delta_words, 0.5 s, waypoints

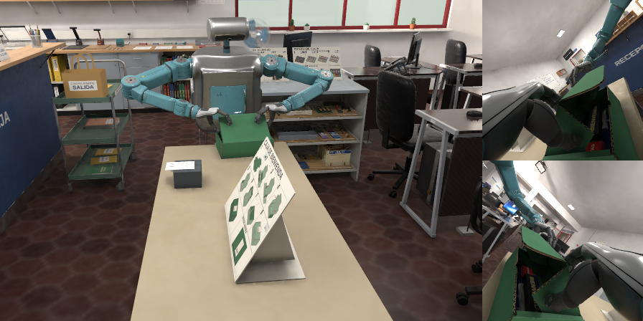R -86 589 1822, 62 78 -7, 75 -62 -25, 60, tips 15 9 125, 21 84 125, 4 83 125. L 99 589 1858, -55 78 -31, 59 62 52, 59, tips 15 -9 125, 21 -84 126, 4 -82 125. Base. Camera 715, 0 39 92, 100 0 0

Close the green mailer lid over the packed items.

R left 39 up 33 near 9 tipaway 6 cw 3 tipleft 1 open 3t501500500i500501500m500504500 L right 0 tipaway 0 close 1t500499500i500501500m500500500 B500500500
